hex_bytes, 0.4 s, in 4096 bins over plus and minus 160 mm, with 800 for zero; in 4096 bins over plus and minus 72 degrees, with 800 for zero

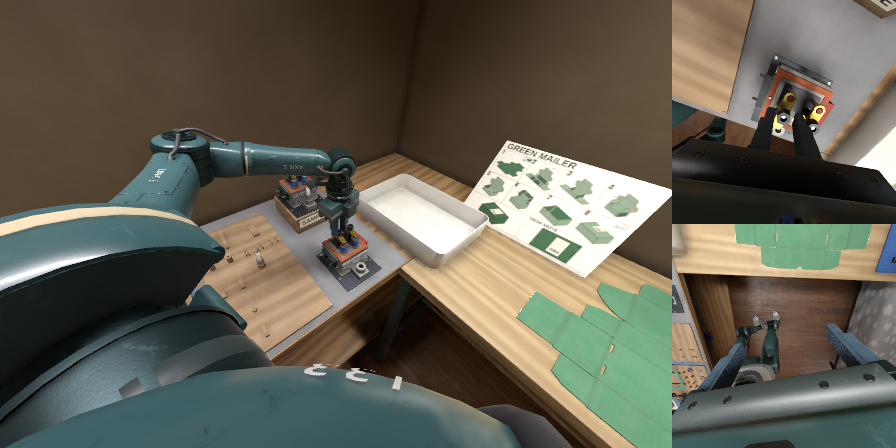R 452 91 -8, 0 100 0, 79 0 -62, 110. L 9 449 471, 0 100 0, 68 1 73, 25. Base. Head 38 42. Camera 583, 0 67 74, 100 0 0

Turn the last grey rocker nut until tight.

8008008008008008000007FE8047FF7FE7FE717EA9800800800800800
